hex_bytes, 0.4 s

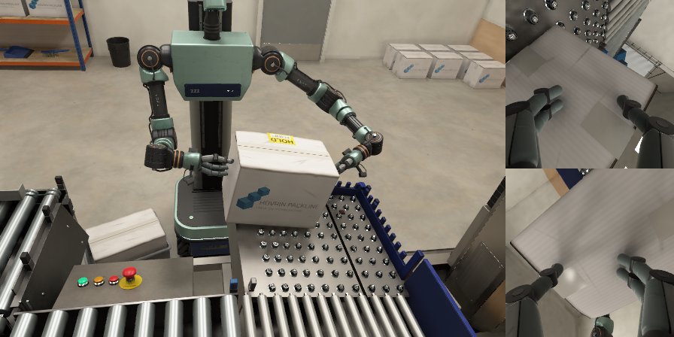R -43 735 941, 98 18 10, -21 84 51, 79, tips 0 -48 146, 12 48 147, -12 48 147. L 335 790 986, -78 27 -57, 14 -81 -58, 79, tips 0 49 146, 12 -47 147, -12 -48 147. Camera 1613, 4 62 79, 100 -7 0

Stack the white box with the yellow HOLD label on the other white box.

7F380A8818008008005F38008008008008008008007F47FA7DB7F58388127E680A60E800800800800800800800800800
